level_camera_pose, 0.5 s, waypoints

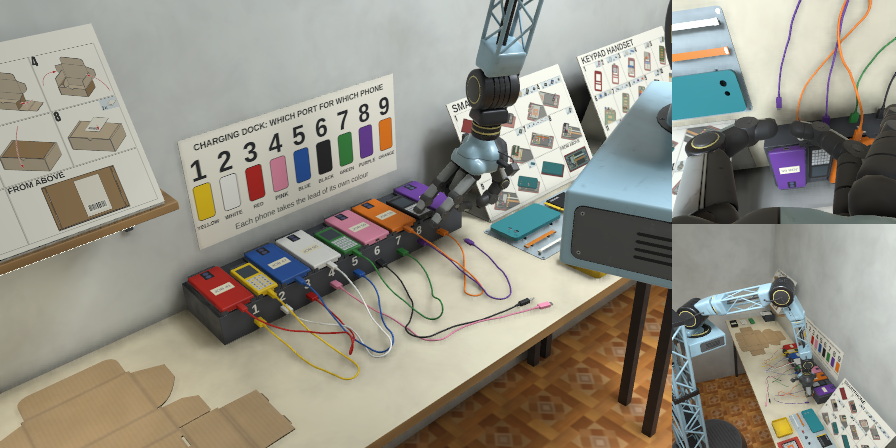R 248 718 1336, -10 99 6, -88 -6 -46, 13, tips 0 -20 158, 30 125 156, 0 17 160, -30 125 157. Base. Camera 822, -4 48 88, 100 8 0
R562680584490599506412494454013t500500500i500500500m500500500r500500500 B500500500

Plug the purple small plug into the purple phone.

R563680585491599507411495455013t500499501i500501500r500499501
